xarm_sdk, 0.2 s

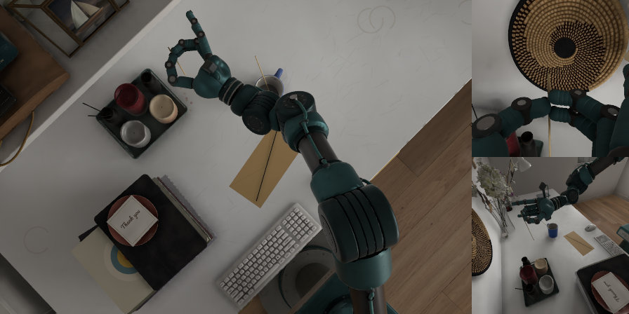R 820 -149 322, 98 18 -9, 19 -98 1, 0, tips 0 -9 129, 35 85 142, 12 6 130, -12 5 130, -35 85 142. Camera 500 -31 1341, 5 -5 -100, -70 -71 0
arm.set_servo_cartesian([820.5, -148.6, 322.3, 174.2, -84.9, 16.5])
arm.set_gripper_position(0)
arm.move_thumb(0.0, -9.3, 128.7)
arm.move_index(34.5, 84.5, 142.4)
arm.move_middle(11.5, 5.7, 130.4)
arm.move_ring(-11.5, 5.4, 130.3)
arm.move_little(-34.5, 84.5, 142.4)

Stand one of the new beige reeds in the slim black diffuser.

arm.set_servo_cartesian([848.1, -110.1, 318.5, 177.0, -84.2, 20.7])
arm.move_thumb(0.0, -5.7, 126.3)
arm.move_index(34.5, 85.1, 142.0)
arm.move_middle(11.5, 3.7, 129.5)
arm.move_ring(-11.5, 3.6, 129.5)
arm.move_little(-34.5, 85.1, 142.0)
